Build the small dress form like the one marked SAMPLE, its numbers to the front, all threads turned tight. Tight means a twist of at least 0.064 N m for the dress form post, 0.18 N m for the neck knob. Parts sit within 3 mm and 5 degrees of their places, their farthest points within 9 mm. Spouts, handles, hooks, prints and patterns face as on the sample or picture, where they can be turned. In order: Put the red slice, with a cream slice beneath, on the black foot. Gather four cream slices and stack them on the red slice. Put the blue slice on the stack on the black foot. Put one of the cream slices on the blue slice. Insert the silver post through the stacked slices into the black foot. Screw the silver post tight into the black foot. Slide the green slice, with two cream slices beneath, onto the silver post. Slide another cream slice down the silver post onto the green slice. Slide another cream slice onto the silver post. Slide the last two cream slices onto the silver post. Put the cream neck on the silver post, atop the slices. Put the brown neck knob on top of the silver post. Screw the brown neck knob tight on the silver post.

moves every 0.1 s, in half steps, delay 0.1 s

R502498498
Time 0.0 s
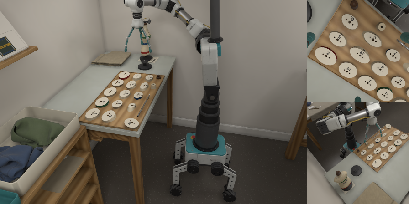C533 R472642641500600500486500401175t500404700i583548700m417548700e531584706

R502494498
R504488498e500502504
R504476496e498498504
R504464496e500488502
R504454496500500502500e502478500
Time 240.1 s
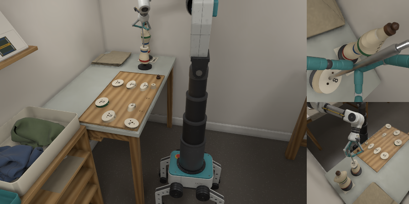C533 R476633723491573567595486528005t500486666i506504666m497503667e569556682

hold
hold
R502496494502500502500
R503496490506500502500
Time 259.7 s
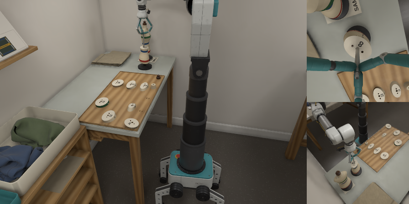C533 R477645714500600500523500403005t500491666i507504666m492505666e560563682

R498498500500638500500
R500498500500640500500
R500498500502640500500t500518489i476489481
R500498500502638500500
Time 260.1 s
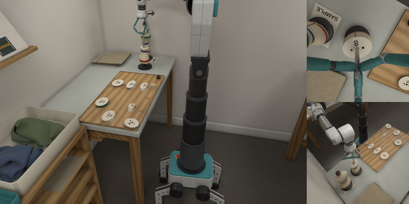C533 R477645714500600499448499415005t500491666i507504666m492505666e560564682

R500498500502638500500
R500498500500638500500
R502498500500638500500
R502498500500632500500e492498503
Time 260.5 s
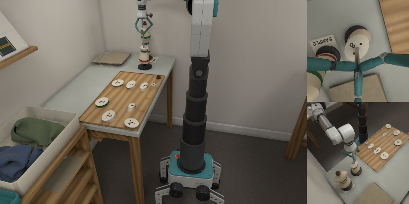C533 R476645714499600500403499476005t500491666i507504666m492505666e561564682

R502498500500596498500
R502498500500554498500
hold
hold
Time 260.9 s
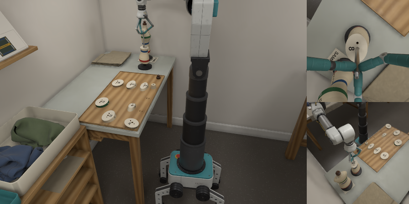C533 R476645714500600500401500517005t500491666i507504666m492505666e560563682

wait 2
Rt500509495i486494491m513491493
Rt500501500i499500500m501500500
Rt500499500i501500500m500500501
R502498498t500499499i501501500m499501500
Rt500498499i501501500m498501500
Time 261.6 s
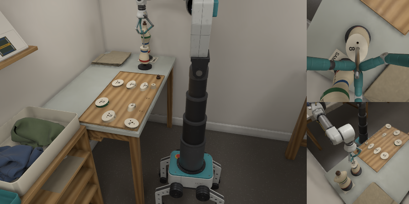C533 R476645714500600500402500518008t500489667i508505667m492506667e560563682

Rt500498500i502501500m497501500
Rt500496500i503502500m497501500
Rt500498500
Ri503501500m498501500
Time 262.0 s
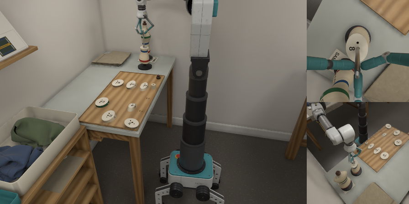C533 R476645714500600500402500518015t500485666i511507667m489507667e560563682

Rt500500501i502501500m498501500
R502496496500476500500
R502496498500432500500
R502496498500390500500
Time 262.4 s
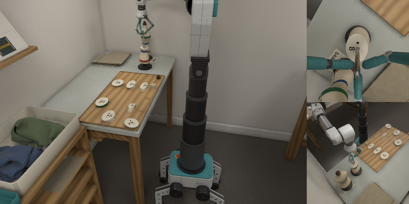C533 R476645714500600500400500505017t500485667i513508667m487508667e560563682

R502498498500366500500
R502498496500358500500
R502498496500354500500
R502496496500354500500
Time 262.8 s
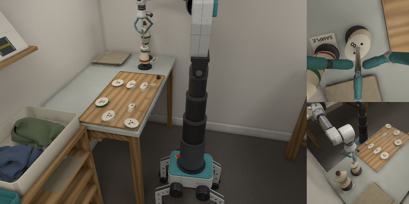C533 R476645714500600500425500434017t500485667i513508667m487508667e560563682

R502496496500354500500
R502496496500352500500
R502496496500352500500
R502496498500352500500
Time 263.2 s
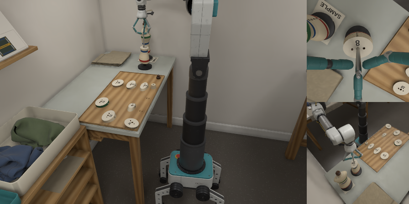C533 R476645714501600500498500400017t500485667i513508667m487508667e560563682

R502496498500354502500
R502496498500354502500
R504496498500354500500
R504498496500352500500
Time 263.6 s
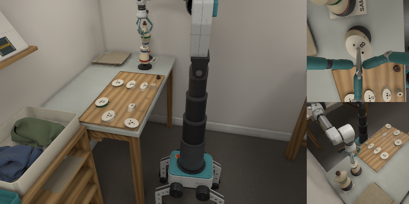C533 R476645714500600500572500430017t500485667i513508667m487508667e560563682

R502498496500352500500
R502498496500352500500
R502496496500352500500
R502496498500354500500
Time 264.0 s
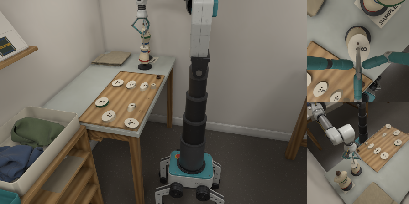C533 R476645714500600500600500506017t500485667i513508667m487508667e560563682

R502496498500354500500
R502496498500354500500
R502496496500352500500
R502496496500352500500
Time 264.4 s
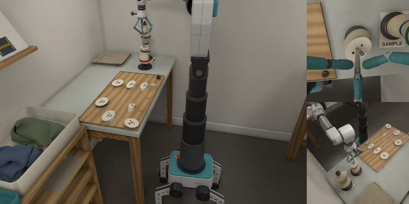C533 R476645714500600500563500577017t500485667i513508667m487508667e560564682

R502498496500352500500
R502498498500354500500
R502498498500354500500
R502496498500352500500
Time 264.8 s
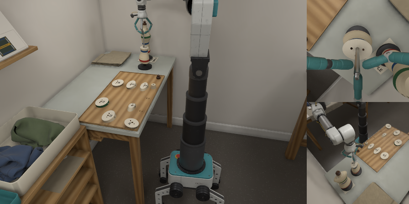C533 R476645714500600500486500599017t500485667i513508667m487508667e560564682

R504496496500352500500
R502496496500378500500
R502496496500422500500
hold
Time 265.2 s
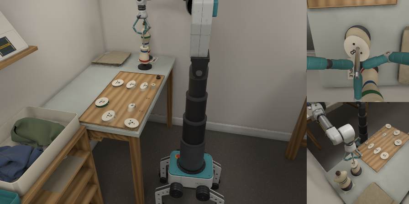C533 R476645714500600500425500567017t500485667i513508667m487508667e560564682

hold
R502496498500496500500t500505500i496498500m504497500
hold
Rt500505500i496497500m504498500
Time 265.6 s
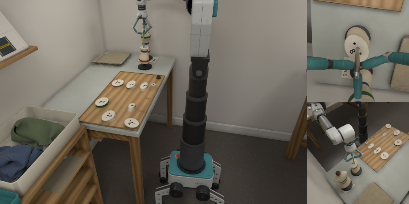C533 R476645714500600500421500562011t500489667i510506667m490506667e560564682

Rt500499500i496497500m504498500
Rt500499500i496497500m504498500
Rt500501500i499500500m501500500
R502498496t500510494i492496494m508495494
Rt500518488i483491487m517490487
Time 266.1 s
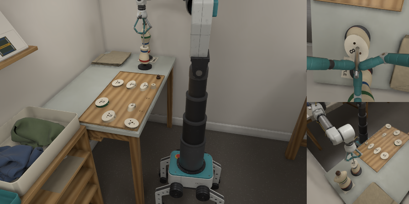C533 R476645714500600500422500562006t500489667i507504667m492504667e560564682

Rt500521485i477487482m523487482
hold
R502496496500524500500t500519487
R502496498500566500500
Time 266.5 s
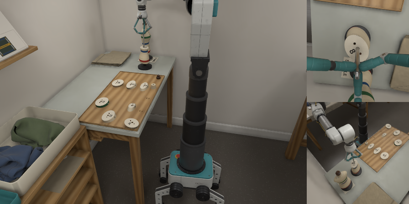C533 R476645714500600500423500564005t500491666i507505666m492505666e560564682

R502496498500606500500i478486483
R502496498500630500500e494500500
R502496496500640500500
R502496496498644500500
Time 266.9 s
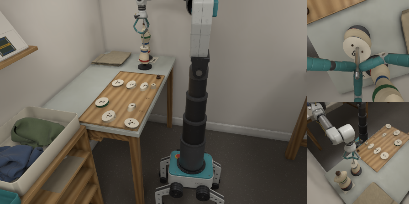C533 R476645714500600501477499597005t500491666i507504666m493505666e560563682

R502496496498644500500
R500496496500644500500
R500496496500644500500
R500496496500644500500
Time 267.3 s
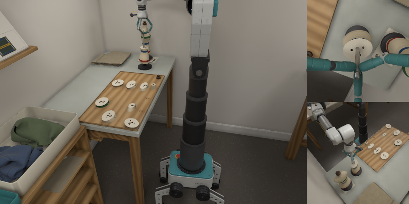C533 R477645714500600500555500584005t500491666i507505666m492505666e560563682

R500496496500644502500t500518488
R500496496500644502500
R500496496500644500500
R500496498500644500500
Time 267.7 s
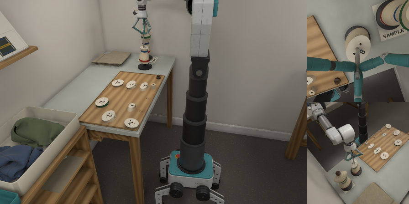C533 R477645714500600500598500518005t500491666i507505666m493505666e560563682

R498496498500644500500
R500496498500644502500
R500496498500644502500
R500496498502644500500
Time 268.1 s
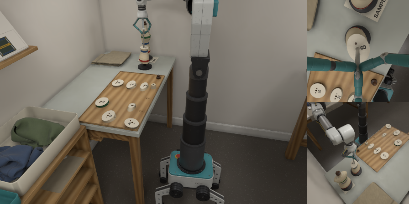C533 R477645714500600500581500441005t500491666i507505666m493505666e560563682

R500496498502644500500
R500496498500644500500
R500496498500644500500
R500496498500644500500t500517489i477486482m522486482
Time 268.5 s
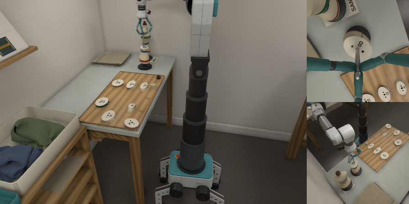C533 R477645714500600500513499401005t500491666i508505666m493505666e560564682

R500496500502644500500
R500496500502644500500
R502496500502644500500
R502496500502644500500
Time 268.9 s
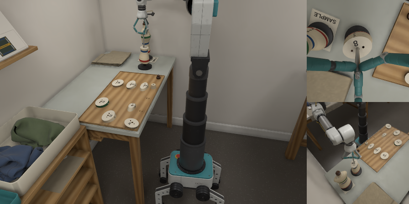C533 R476645714500600500437500422005t500491666i508504666m493505666e560564682

R502496498500644500500
R502496498500644500500e496500500
R502496498500620500500
R502494498500576500500
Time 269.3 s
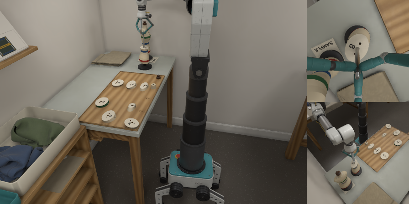C533 R476645714500600500401499489005t500491666i508504666m493505666e560563682

hold
hold
R502494498500504498500
hold
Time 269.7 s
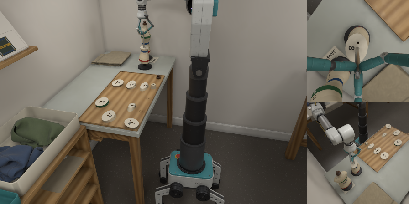C533 R476645714499600500400499505005t500491666i508504666m493505666e561563682

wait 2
Rt500513492i482490487m517489487
Rt500505498i493496497m507496497
Rt500499500i500500501m500500501
Ri501500500m499501500
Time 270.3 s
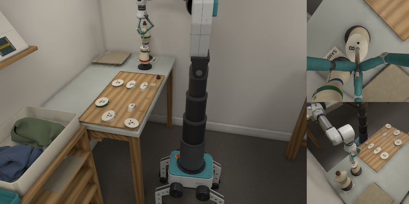C533 R476645714500600500400500505005t500490667i508504667m493505667e560563682

Rt500498499i502501499m498501499
Rt500498499i502501499m498501499
Rt500497500i503502500m497501500
R502498496t500498500
R502498496500492500500i502502500m497501500
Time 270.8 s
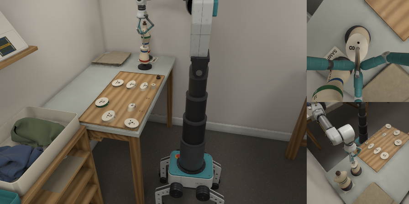C533 R476645714500600500400500505013t500486666i511506667m490506667e560563682

R502498496500456500500t500499501m498501501
R502498496500412500500i501501500
R502496498500378500500i501500501
R504496498500364500500m499500500
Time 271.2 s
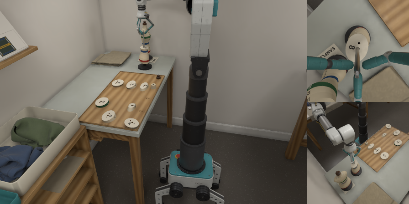C533 R476645714500600500403500476017t500485667i513508667m487507668e560564682

R504496498500358500500
R504498496500358500500
R502498496500356502500
R502498496500356502500
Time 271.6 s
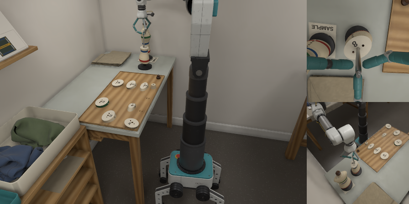C533 R476645714500600500449500414018t500485667i514508668m487507668e560564682

R502496498500356502500
R502496498502356500500
R502496496502356500500
R502496496500356500500
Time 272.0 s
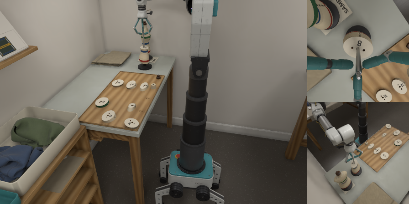C533 R476645714500600500527500404018t500485667i514508668m487507668e560564682

R502496496500356500500
R502496498500356500500
R502496496500358500500
R502496496500358500500
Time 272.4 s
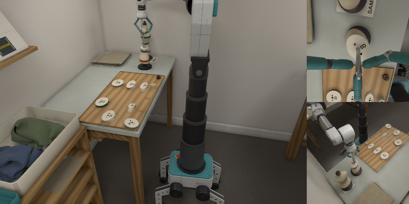C533 R476645714500600500588500453018t500485667i514508668m487507668e560564682

R502496496500356500500
R502498498500356500500
R502498498500356500500
R502498498500356500500
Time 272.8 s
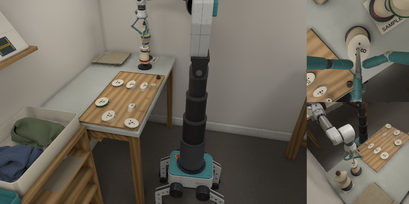C533 R476645714500600500595500531018t500485667i514508668m487507668e560564682

R502496496500356500500
R502496496500356500500
R502496496500356500500e496494502
R502496498500356500500
